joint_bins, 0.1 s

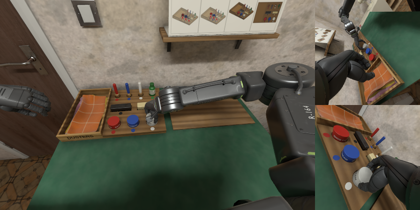R joints 95 40 -106 122 50 -61 72, 480 -62 857, 0 0 -100, 92 38 0, 44, tips 14 13 104, 18 70 105, 3 70 105, -11 63 102, -24 65 92. L joints 93 78 -77 105 123 -77 -72, 455 300 1001, 28 -2 -96, 9 100 1, 19, tips 16 -28 105, 18 -60 105, 3 -60 105, -10 -61 102, -23 -62 92. Torso joints 628. Base. Head -12 46. Camera 133 -15 1300, 68 -14 -72, -20 -98 0

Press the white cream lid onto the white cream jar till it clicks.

127 128 128 128 127 128 128 94 128 127 129 128 128 128 128 128 128 128 128 128 128 128 128 128 128 128 128 128 128 128 58 128 128 128 128 128 128 128 128 128 128 128 128 128 128 128 128 128 128 128 128 128
